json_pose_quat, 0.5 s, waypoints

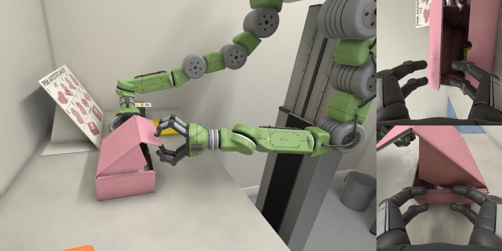R 615 -67 61, -4 82 -57, 100 5 1, 44, tips 18 -30 131, 18 30 131, -18 29 131, -18 -29 130. L 539 103 138, 95 -29 -10, -10 -2 -99, 42, tips 18 29 131, 18 -29 131, -18 -29 131, -18 29 131. Base. Camera 598 630 410, -26 -89 -39, -97 25 7
{"right": {"position": [0.615, -0.067, 0.061], "rotation": [0.335, -0.607, -0.644, -0.324], "gripper": 0.044, "thumb": [0.018, -0.030, 0.131], "index": [0.018, 0.030, 0.131], "middle": [-0.018, 0.029, 0.131], "ring": [-0.018, -0.029, 0.130]}, "left": {"position": [0.539, 0.103, 0.138], "rotation": [0.389, -0.455, 0.583, -0.549], "gripper": 0.042, "thumb": [0.018, 0.029, 0.131], "index": [0.018, -0.029, 0.131], "middle": [-0.018, -0.029, 0.131], "ring": [-0.018, 0.029, 0.131]}, "base": [0.000, 0.000, 0.000]}

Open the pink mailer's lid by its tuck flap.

{"right": {"position": [0.612, -0.066, 0.051], "rotation": [0.336, -0.610, -0.644, -0.318], "gripper": 0.050, "thumb": [0.019, -0.032, 0.133], "index": [0.018, 0.034, 0.133], "ring": [-0.018, -0.029, 0.131]}, "left": {"position": [0.571, 0.104, 0.172], "rotation": [0.330, -0.473, 0.618, -0.534], "middle": [-0.018, -0.030, 0.131], "ring": [-0.018, 0.030, 0.131]}}
